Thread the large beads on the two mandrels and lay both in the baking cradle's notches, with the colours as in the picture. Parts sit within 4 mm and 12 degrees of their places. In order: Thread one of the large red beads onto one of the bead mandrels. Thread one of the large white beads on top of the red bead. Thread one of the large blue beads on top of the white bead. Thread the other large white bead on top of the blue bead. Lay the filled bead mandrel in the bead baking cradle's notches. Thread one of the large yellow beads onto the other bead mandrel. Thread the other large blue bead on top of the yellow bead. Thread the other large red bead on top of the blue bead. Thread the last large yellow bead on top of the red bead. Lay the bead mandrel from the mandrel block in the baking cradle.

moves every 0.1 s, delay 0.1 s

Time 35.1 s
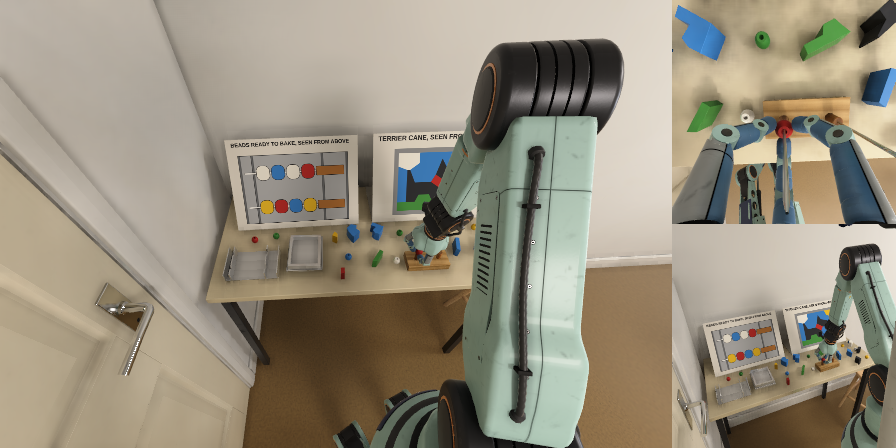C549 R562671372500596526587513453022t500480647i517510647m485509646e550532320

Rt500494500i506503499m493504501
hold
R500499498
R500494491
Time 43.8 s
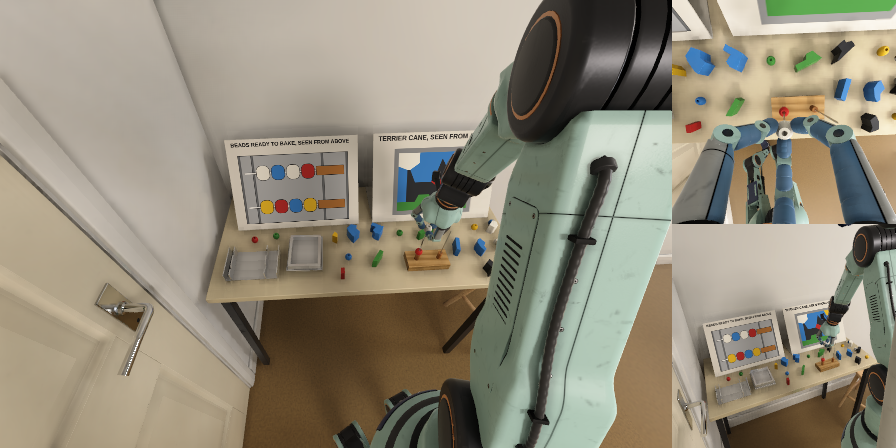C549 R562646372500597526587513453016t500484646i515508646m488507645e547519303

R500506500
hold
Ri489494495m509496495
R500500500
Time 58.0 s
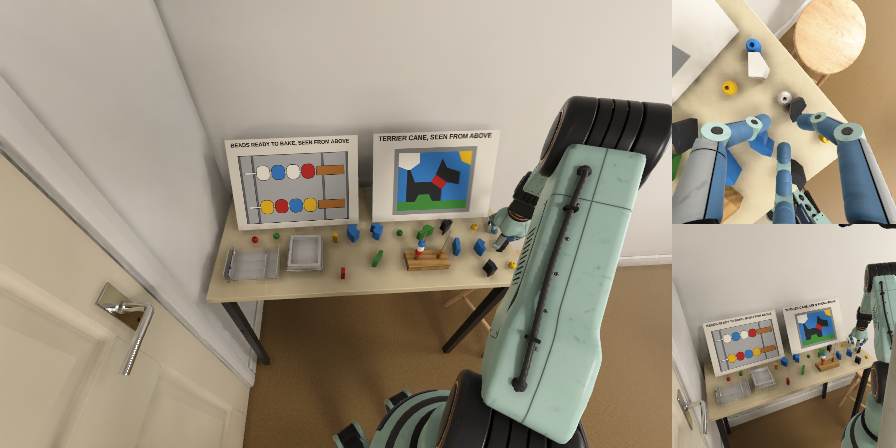C549 R630672387516597520536513408035t500474646i522513647m478513647e582550326

R514508517
R508513510
R503517504
R500518501
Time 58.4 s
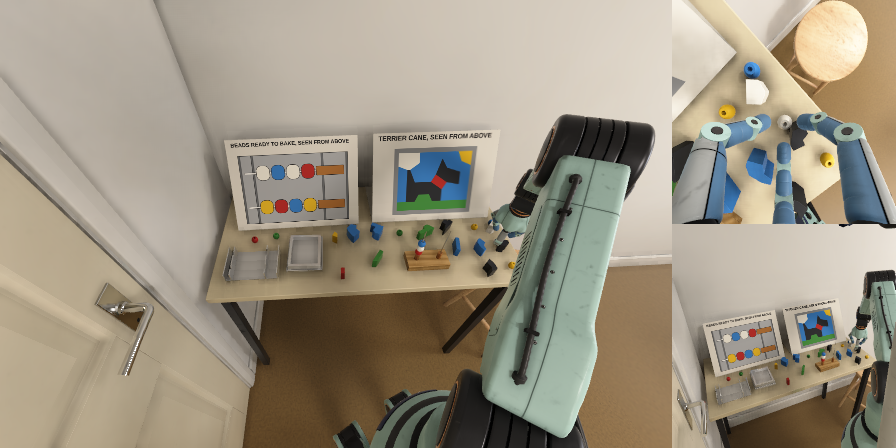C549 R634677392516597519536512408035t500474646i522513647m478513647e585558329

R500516500
R500512500
R500509499
R500505500
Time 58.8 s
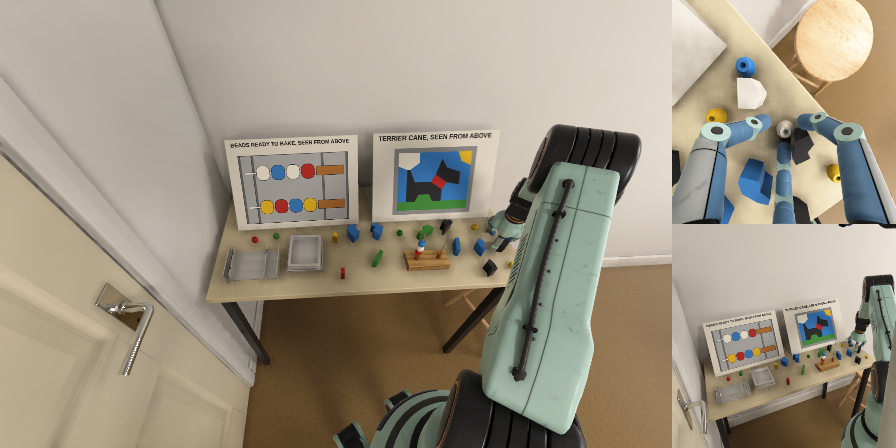C549 R634683392516597520536513408035t500474646i522513647m478513647e586561331

R500503500
hold
hold
R500503499t500504500i496497500m504498500
R500505499
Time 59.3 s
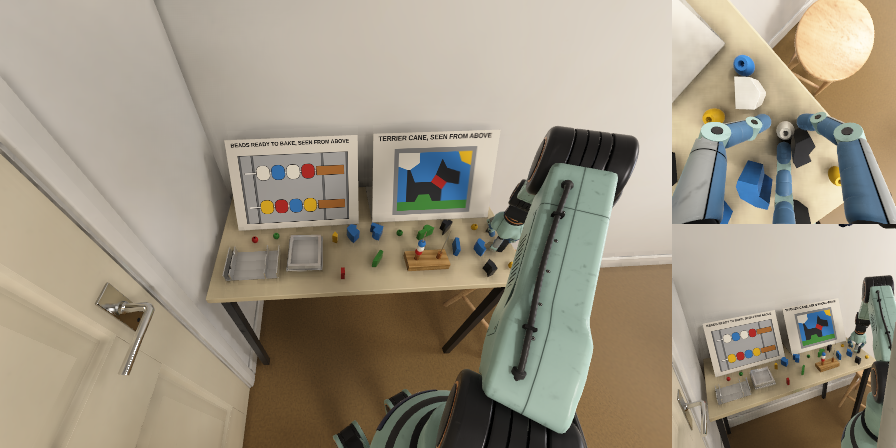C549 R634683392516597520536513408034t500475646i522513647m479512646e586562331

Rt500504500i496497500
R500503500t500504500i495498500m502499501
Rt500504500i495498500m502499501
Rt500504501i495498500
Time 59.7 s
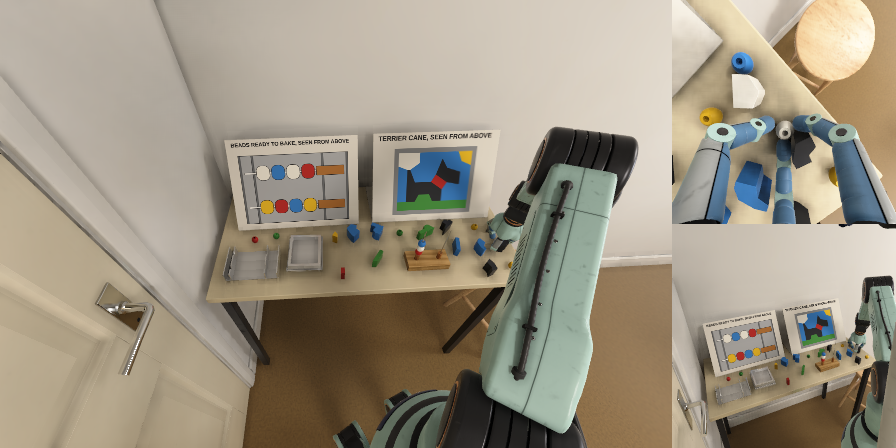C549 R634684392516597520536513408022t500480646i517509647m485509645e586562331

Rt500504500i495497499m502499501
Rt500505500i494497499
Rt500502499i496498498
R500500500t500505497i492496496m504498498
R499491502t500508495i488494493m508495495
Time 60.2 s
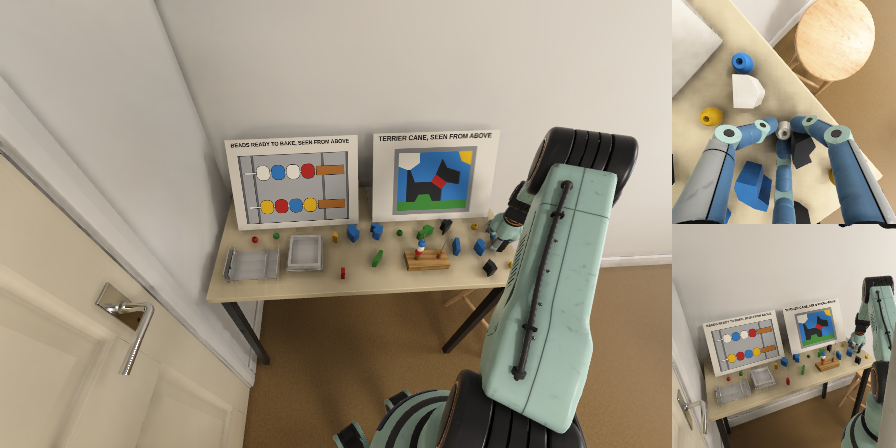C549 R634684392517597520536513408018t500483647i515508647m486508646e586562331

R498479503m509495495
R496468502500499500500t500506497i490495495m507496496
R492464499500498500500t500504498i493495496m506498497
R480466493499495501500
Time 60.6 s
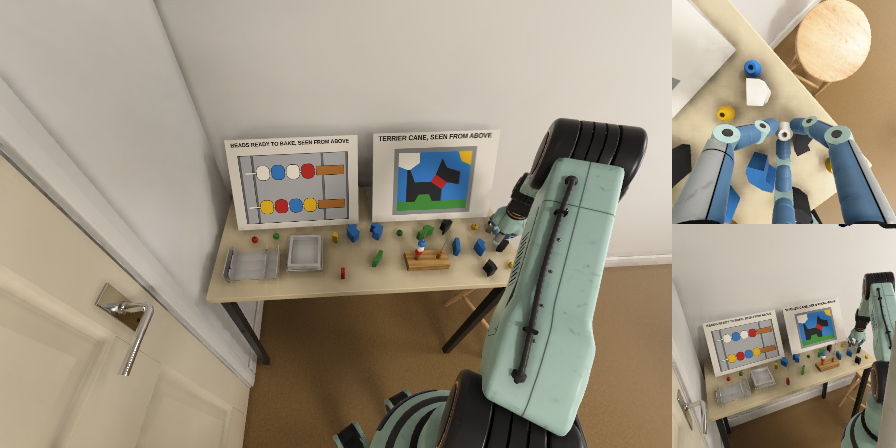C549 R632674393516597520537513408016t500484646i514508646m486507645e583553328

R467471488498491501500
R460475485498489501500t500505498i492495496m507498497
R458477484498489501500t500506498i491495496m508497497
R457477484499488501500t500507497i490494495m509497496
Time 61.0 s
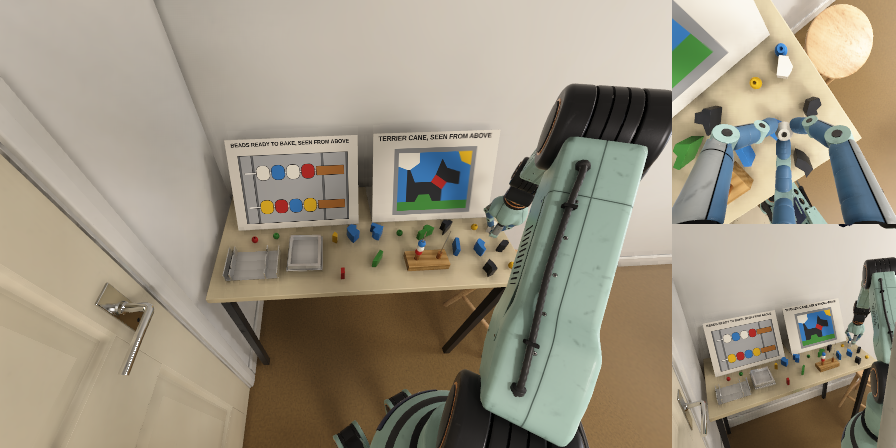C549 R618661387513597520549512413016t500483646i514508646m486507645e573539321

R457477484499488501500t500508497i489494495m509496496
R457477484499488501500t500507497
R458477484500487501500i489493494
R457477484500486500500
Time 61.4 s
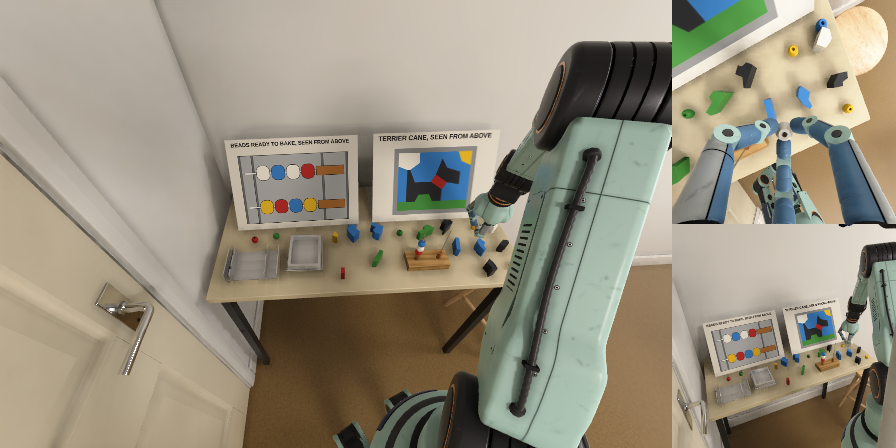C549 R599651380509597522564512424016t500484646i514508647m486507645e562527312

R457477483501486500500
R457477484502486500500
R457478484502486500500
R459484485501487500500
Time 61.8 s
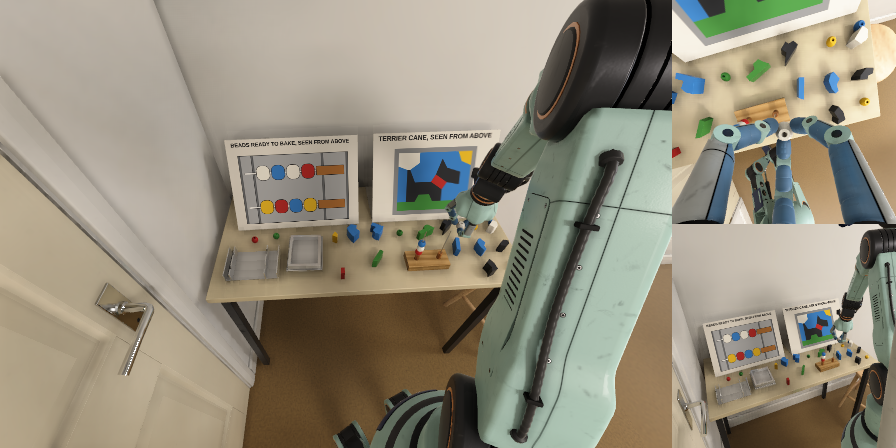C549 R580641373505596526578513439016t500484646i514508647m486507645e552517300

R461490487500489500500m510496495
R468496491499491501500
R478501494499494502500
R488504497499497501500t500505498i491494495m508497496
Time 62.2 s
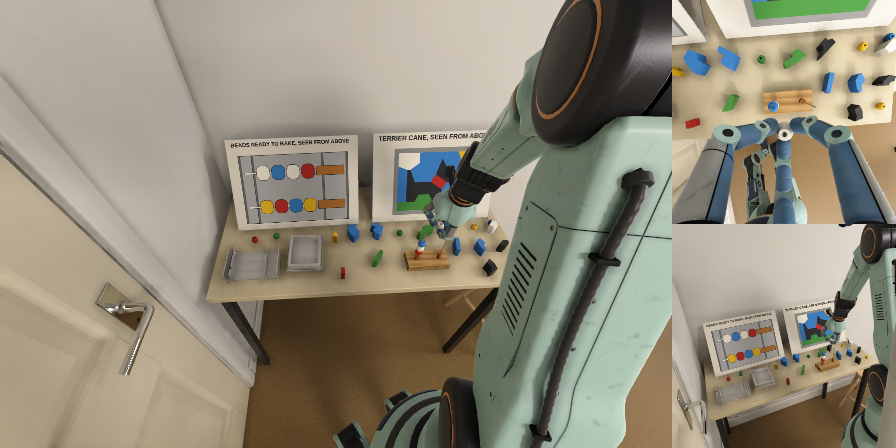C549 R565637368501596527587513452016t500484646i514508647m486507645e547514294

R496506499t500504498i493495496m507498497
R500506500
Ri492496496
R500501500
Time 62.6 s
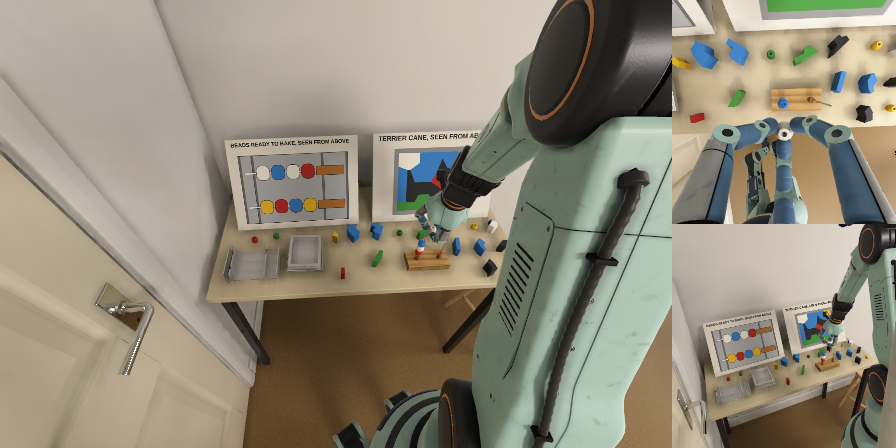C549 R563640367500597526587513453016t500483646i515508647m487508645e546515295

hold
hold
hold
R499505509
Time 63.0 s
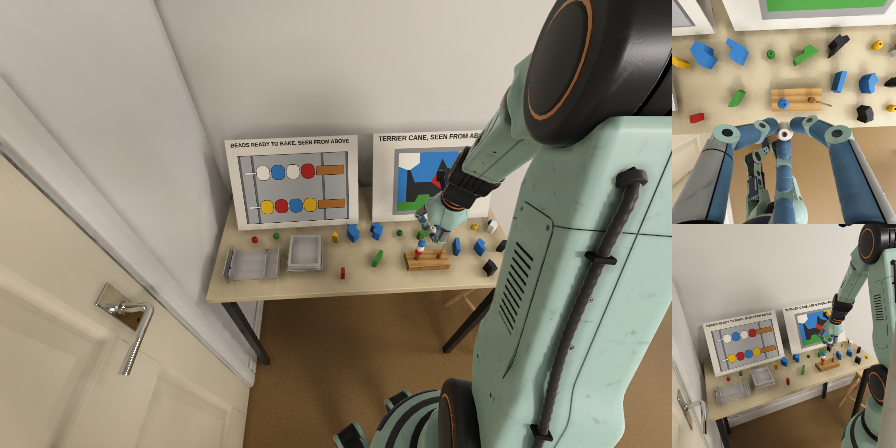C549 R563640367500597526587513453016t500484646i514508647m487508645e546515295

R499510517
R499513514
R499513507
R500512502
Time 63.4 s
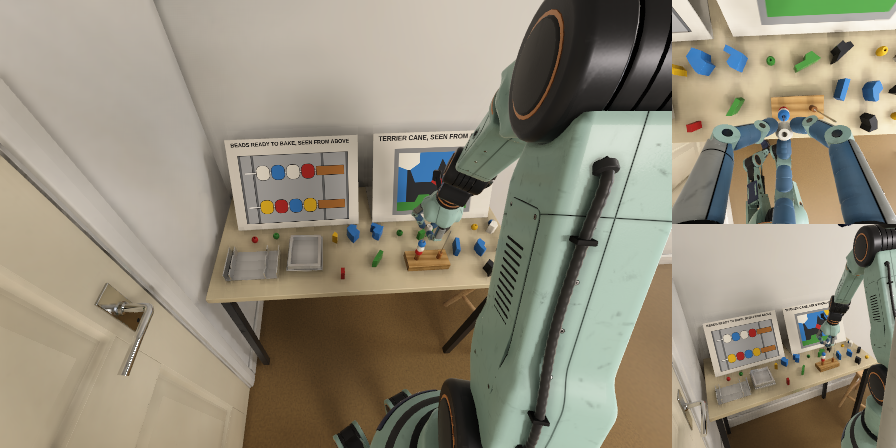C549 R562645372500597526587513453016t500484646i514508647m487508645e547518302

R500510500
R500506500
R500502500
hold
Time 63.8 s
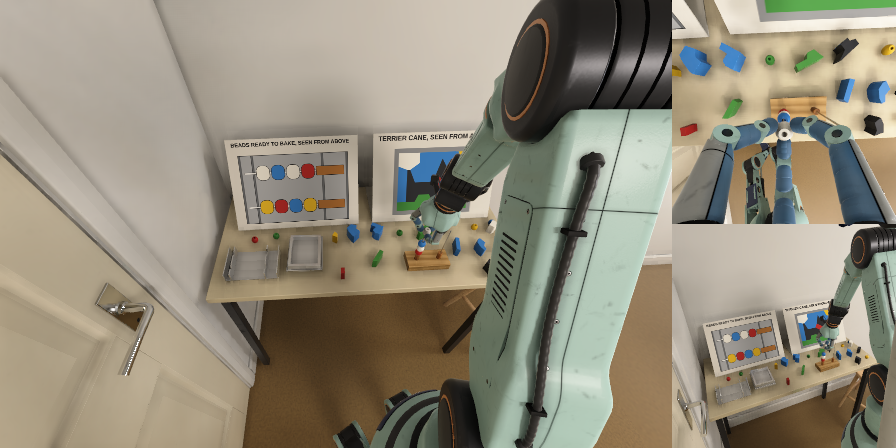C549 R563648373500597526587513453016t500484646i514508647m487508645e548520304

hold
R500510500
R500519500
R500520501
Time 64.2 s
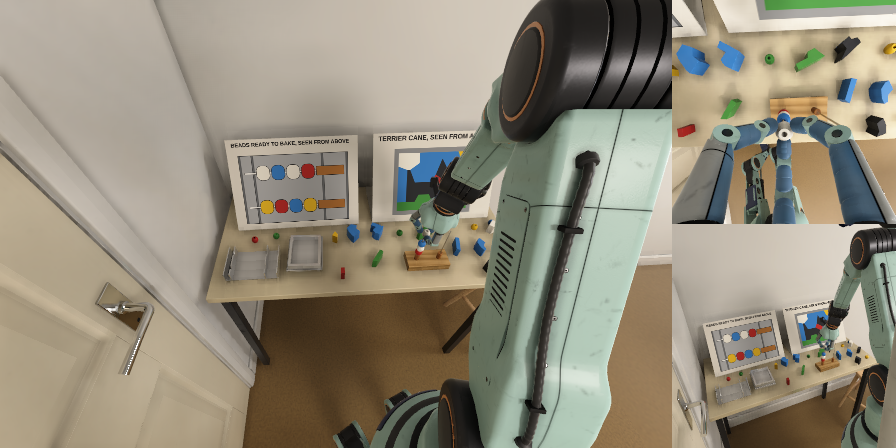C549 R563652373500597526587513453016t500484646i514508647m487508645e548521307

R499516500
R499510500
R500503500
hold
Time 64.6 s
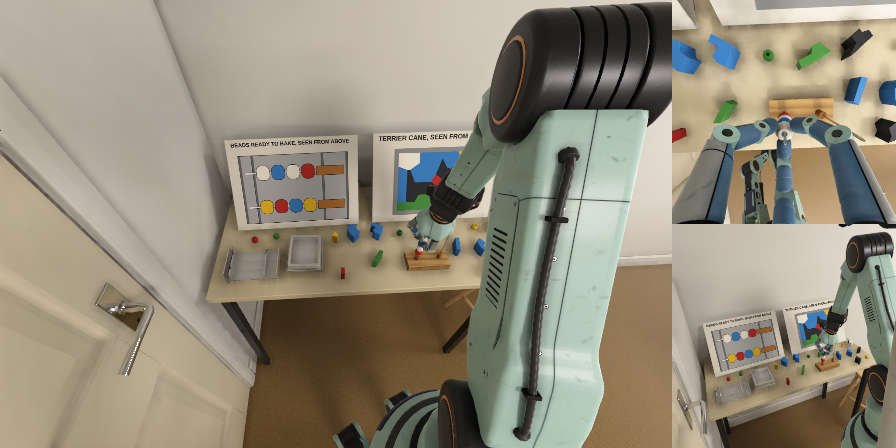C549 R562657373500597526587513453016t500484646i514508647m487508645e549524310

hold
Rt500503499i494497497m505498497
Rt500501500i498499499m502499499
Rt500499500i501501500m499501500
Rt500497500i503502500m497502500
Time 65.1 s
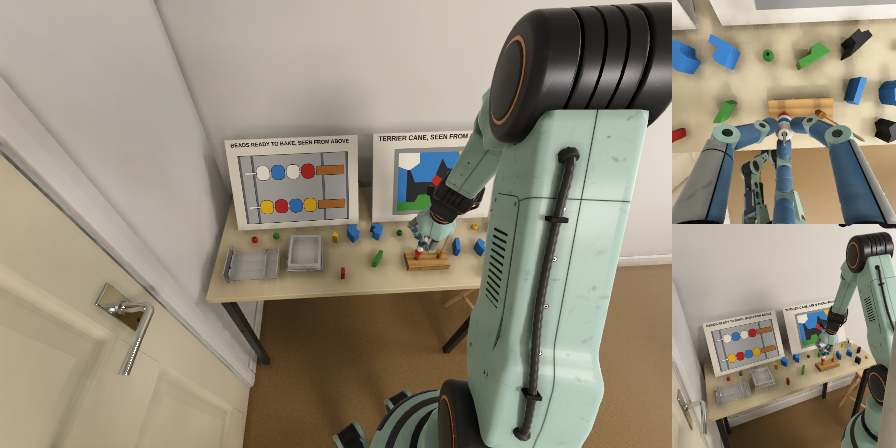C549 R562656373500597526587513453018t500483646i515508647m486508645e549524310

Rt500495500i504502500m496503500
Rt500492500i507504500m492504501
Rm494503501
hold
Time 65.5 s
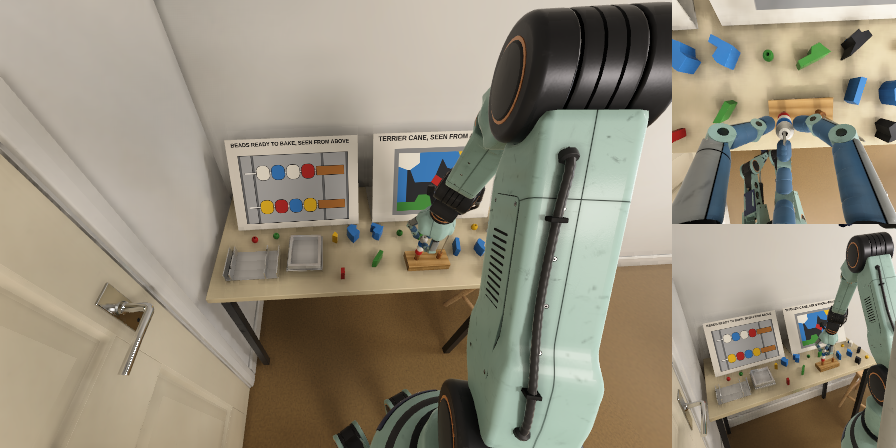C549 R562656373500597526587513453030t500477646i520511647m481511645e549524310

R500499498i501501500m498501501
R500493490m499501501
R500488482500501500500
R498489480504504498500
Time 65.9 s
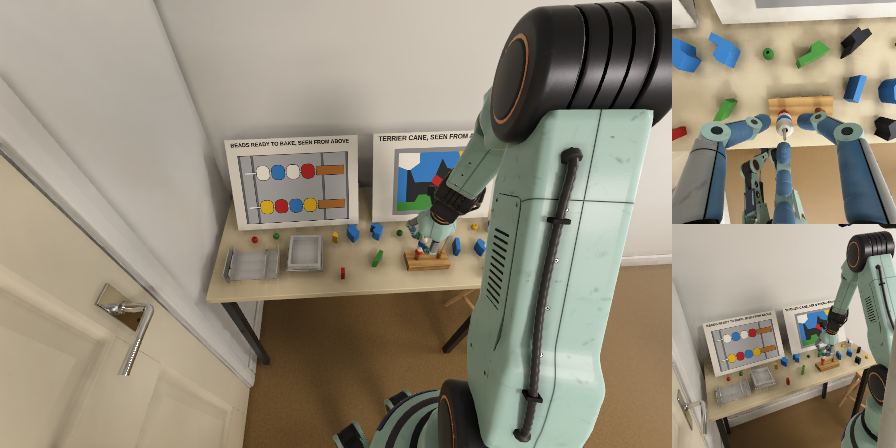C549 R562654370500596526587513453036t500474646i523513647m478513647e548521306

R496494483508508495500
R496500488510511492500
R496505492511511491500
R495508494511510490500
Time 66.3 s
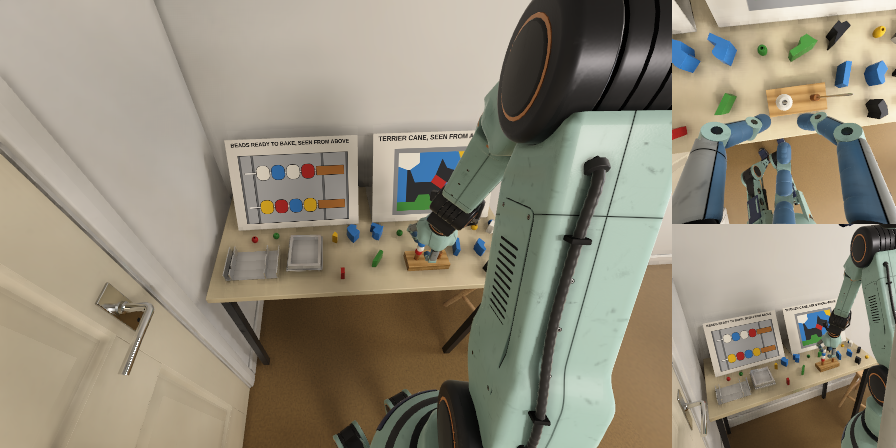C549 R561653364512592537582512443036t500474646i522513647m478513647e544518302

R494508495512509490500
R494507496512509489500
R494508496512508488500
R494508496512506487500
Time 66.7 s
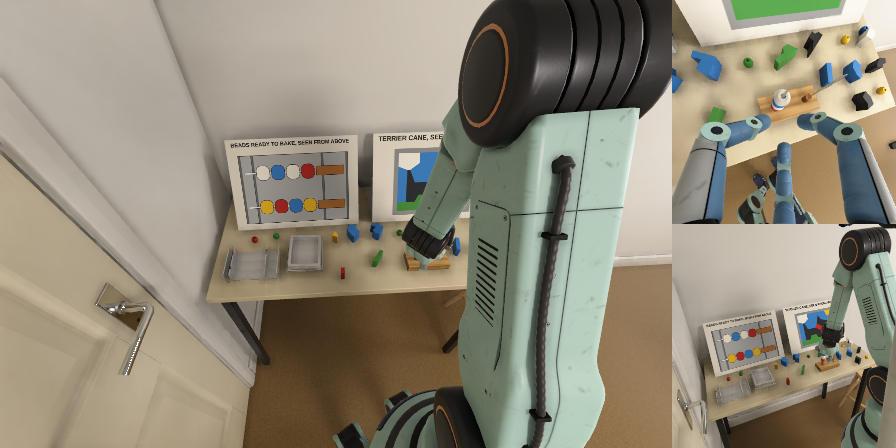C549 R559656362532581549575511435036t500474646i522513647m478513647e536523308

R494508496513504486500
R495508496513503485500
R495508497512502485500
R496507497512500485500
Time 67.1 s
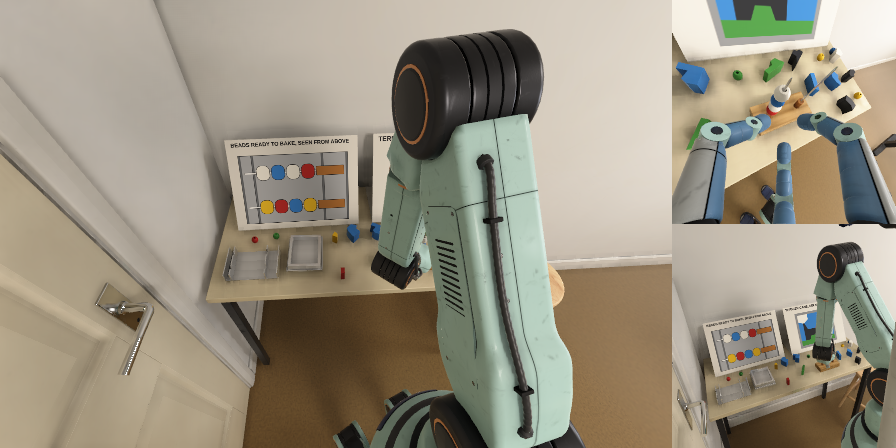C549 R558659361550562560573508432036t500474646i522513647m478513647e524535319

R496507497512500485500
R496508497512499485500
R497508498512498485500
R497508498513498486500
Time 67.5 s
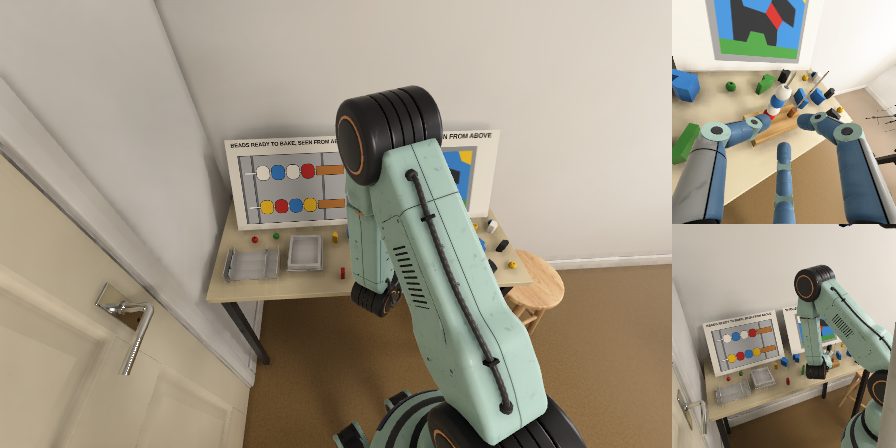C549 R556661360561538570575503433036t500474646i522513647m478513647e511554329

R498508498513498486500
R498507498511498488500
R498505498509498491500
R499504498507499493500
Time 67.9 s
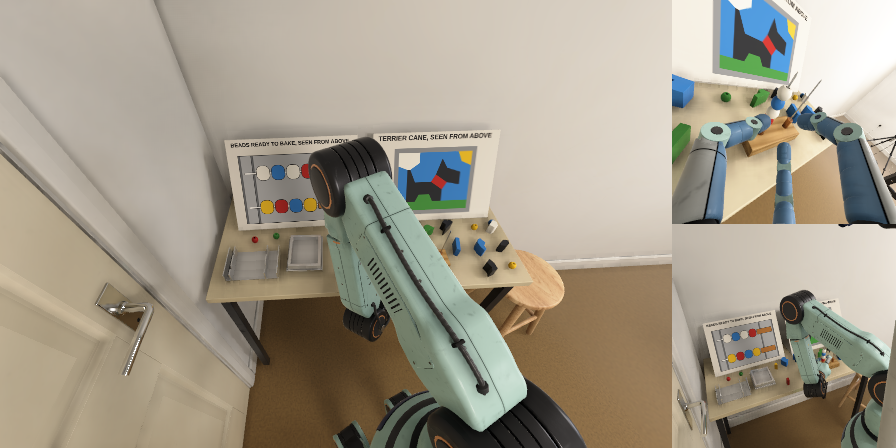C549 R555663359563514576577500436036t500474646i522513647m478513647e503573334

R500503499505499495500
hold
hold
hold
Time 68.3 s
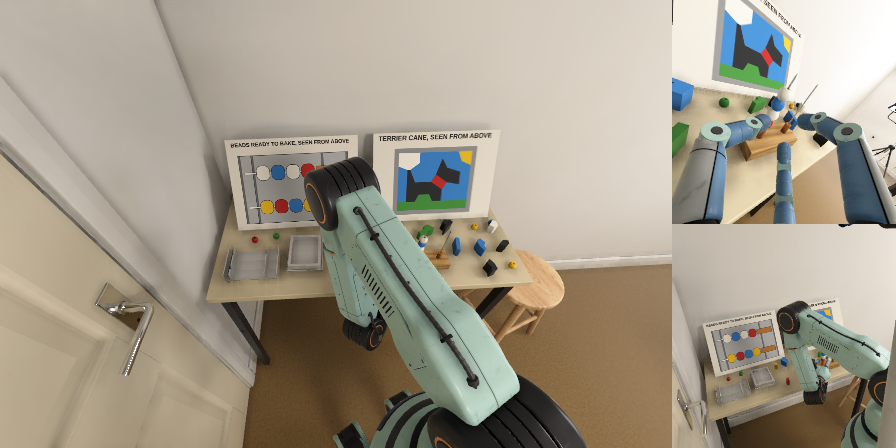C549 R555664359563506578578500437036t500474646i522513647m478513647e502578335

Rt500494500i498498500m502499500
hold
Rt500494500i498498500
Rt500494500i497499500m502498500
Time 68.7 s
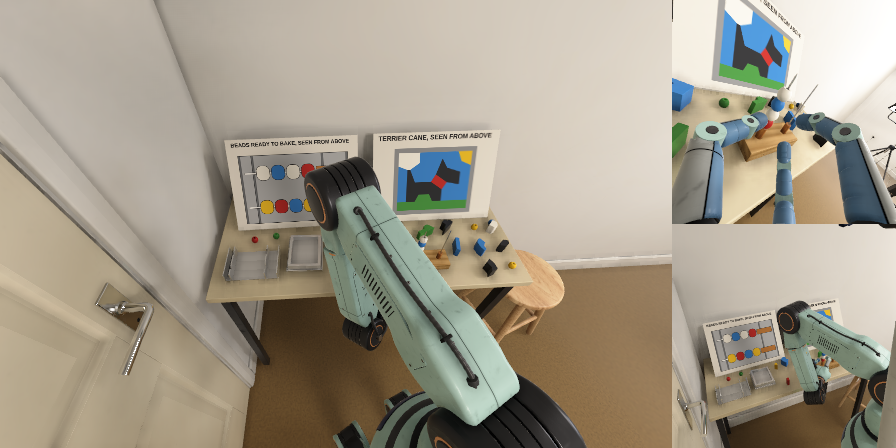C549 R555664359563506578578500437037t500469646i521511647m479512647e502578335

Rt500494500m502498500
Ri497499500m503499500
Rm503499500
Ri498498500
Ri498498500m502498500
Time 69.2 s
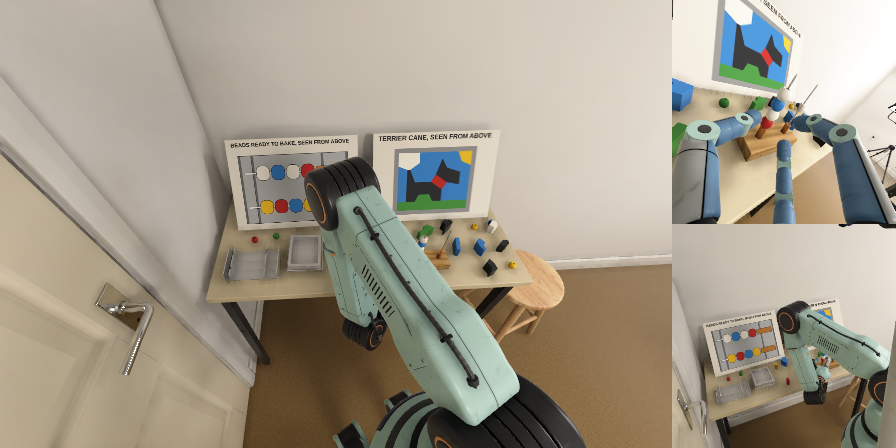C549 R555664359563506578578500437035t500463646i517509647m483510647e502578335

Ri497498500m502498500
Rm502498500
Ri497499500m503499500
R501500501i497499500m503499500
R506500508i497499500m503499500
R512500515501501500500i497498500
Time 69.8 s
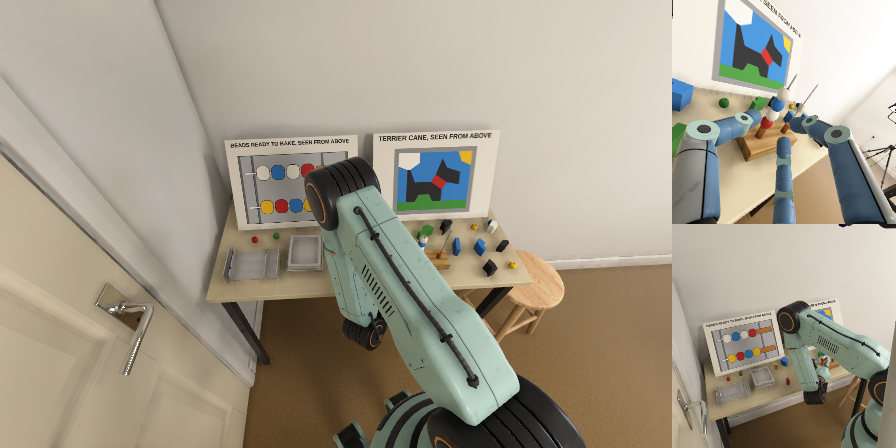C549 R556664359563506578578500437030t500463646i513508647m486508647e504578336

R515500518i497498500m503498500
R515500519
R513500517
R510500513
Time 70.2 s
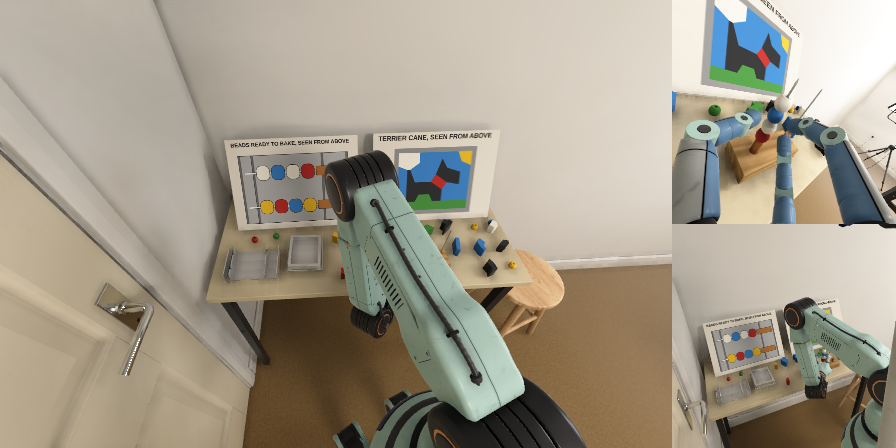C549 R562664367564505577577500436026t500463646i510506647m489506647e513577340

R506500507
hold
hold
hold
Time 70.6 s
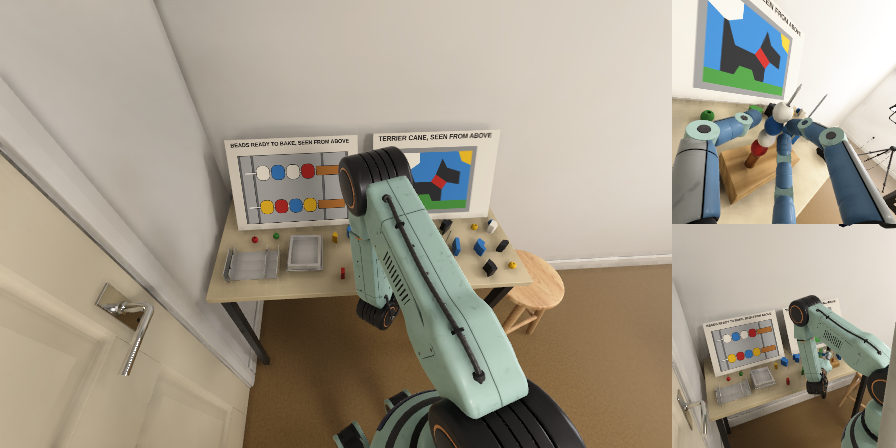C549 R564664370564505577577500436025t500463646i510506647m489506647e516576340

R500500500
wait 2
Rt500504501i495497500m505497500
R501500501
Rt500505500i495497499
Rt500506499i496498499m504497499
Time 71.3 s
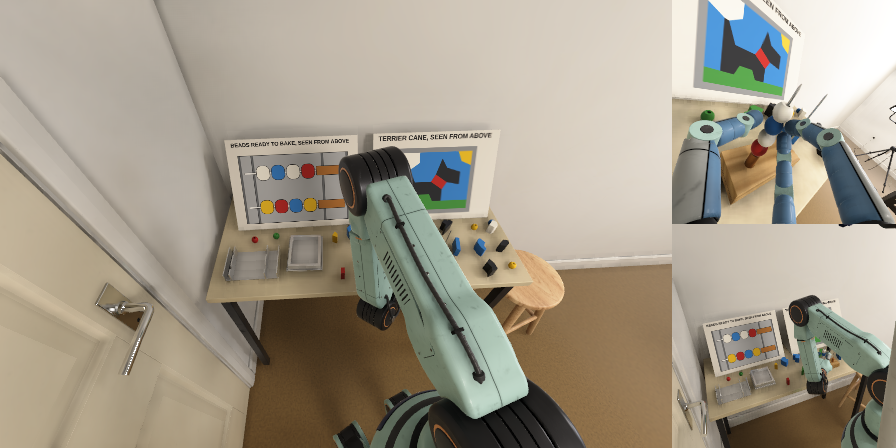C549 R565664370564505577577500436018t500466647i507504647m493504647e516576340

Rt500506499m504498499
Rt500505500
R500501500503500501500t500504499i493496496m507497496
R499502500507500502500t500511496i483490489m517491489
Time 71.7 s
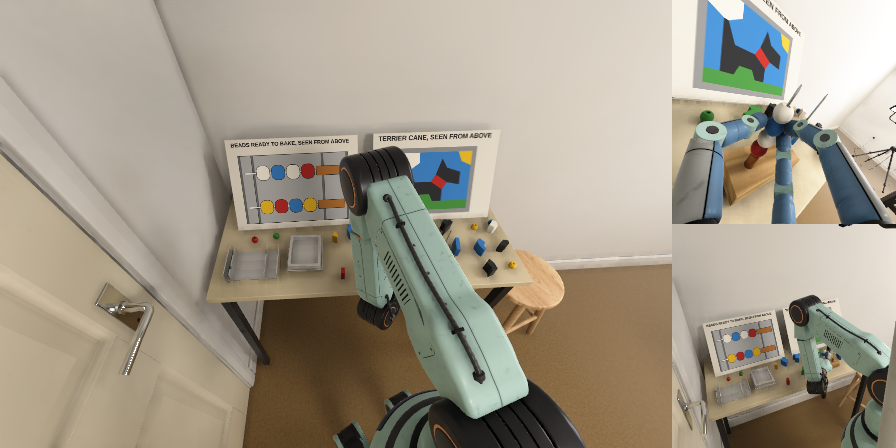C549 R565664370564505577577501436014t500470647i507504648m493504648e516577341

R499502501510500503500t500518492i475486480m525486480
R500501501511499504500t500519491i474486478m525486479
R500500501510499504500t500520492i473485479m526486479
R500497501507500502500
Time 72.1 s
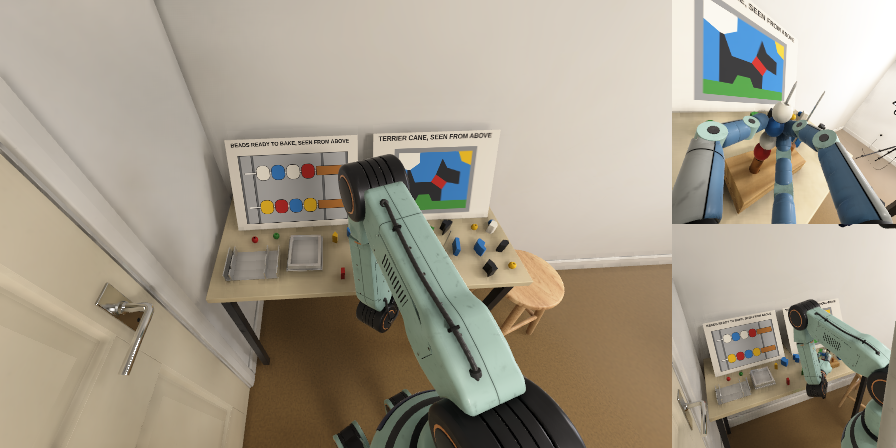C549 R564664370563497578577514438010t500472646i505502647m495502646e516583342

R499494501504500501500
R499492501
hold
R500498501
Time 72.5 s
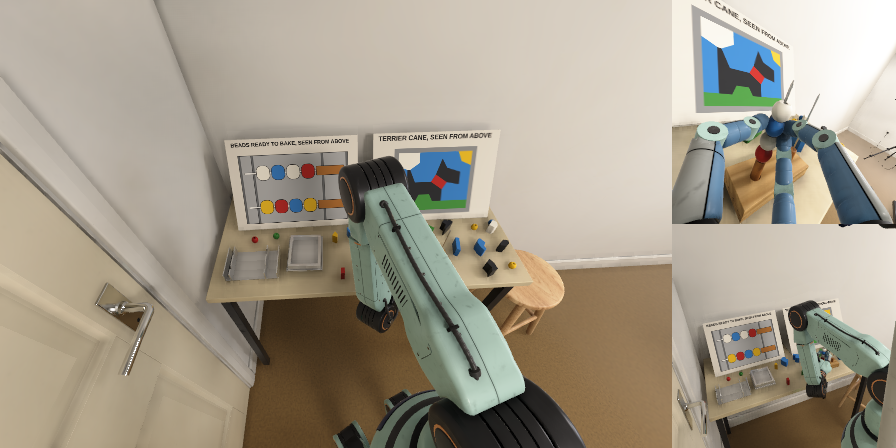C549 R564662371563494577577518439010t500472646i506502647m495502646e516581341

hold
R500500500
hold
hold
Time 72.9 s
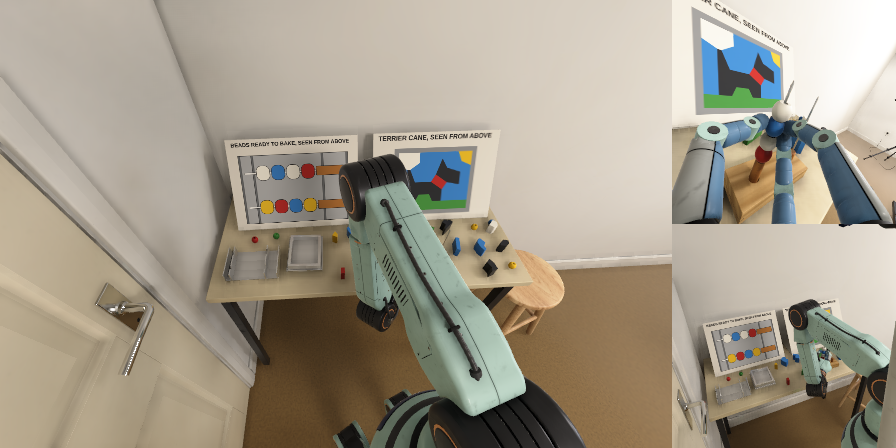C549 R564661371563494577577518439010t500472646i506502647m495502646e516581341

hold
hold
hold
hold
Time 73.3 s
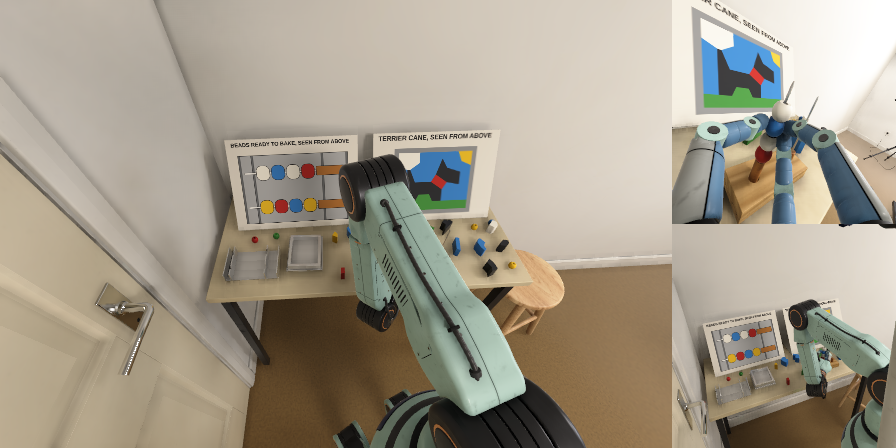C549 R564661371563494577577518439010t500472646i506502647m495502646e516581341

hold
hold
R499499503497500499500t500518493i474486480m525486481
R498498507492501498500t500517493i475487481m523487482
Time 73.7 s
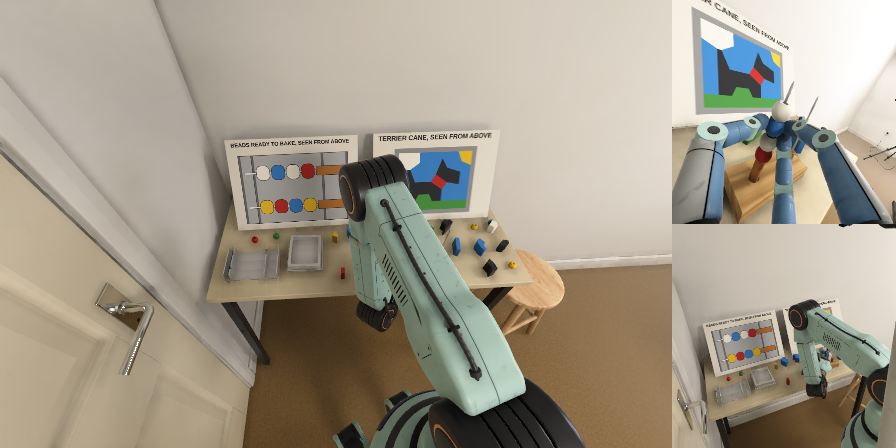C549 R564661371563494577577518439010t500472646i506502647m495502646e516580341

R496497510488501496500t500516494i476487482m522487483
R495497512485500495500i477488483m522488484
R496497514484500495500t500515494m521488484
R496498515483500494500i478488484m521488485
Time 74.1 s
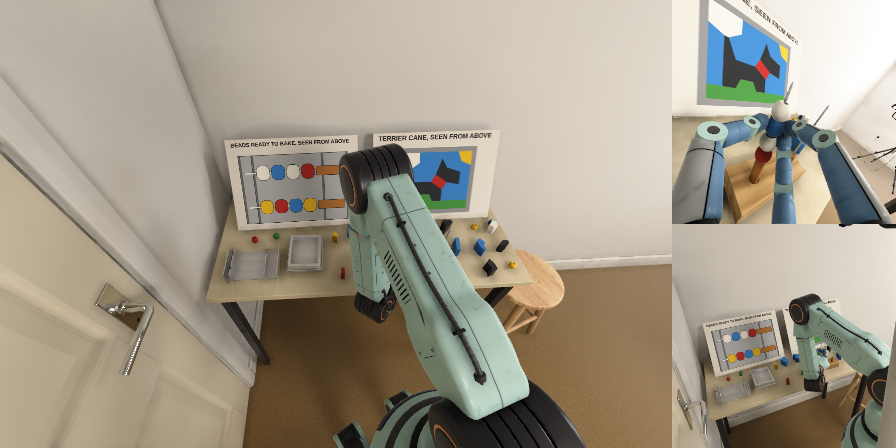C549 R562661376564505577577501436010t500472646i506502647m495502647e517571339

R495500514482500494500t500515495
R495501514482501494500t500514495m520489485
R495502514483501494500
R495504514482501495500
